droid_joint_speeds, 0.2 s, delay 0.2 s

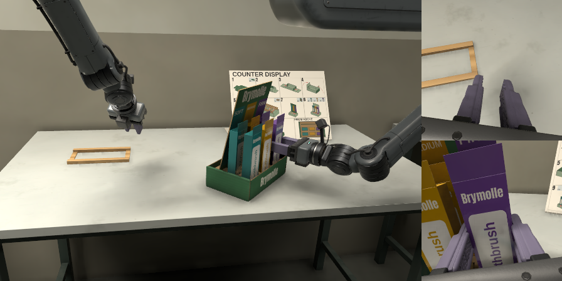R joints 14 30 -102 86 58 14 -146, 305 12 114, 72 69 0, 69 -72 0, 51. L joints 14 88 -73 112 13 -16 -116, 392 438 147, 68 -13 -72, -33 -93 -14, 26. Torso joints 577. Base. Camera -641 396 481, 92 -18 -34, -18 -98 3

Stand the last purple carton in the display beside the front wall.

[0.00, 0.00, 0.00, 0.00, 0.00, 0.00, 0.00, 0.30, 0.00, 0.00, 0.00, 0.00, 0.00, 0.00, 0.00, 0.72, -0.001, 0.000, 0.000, 0.00]
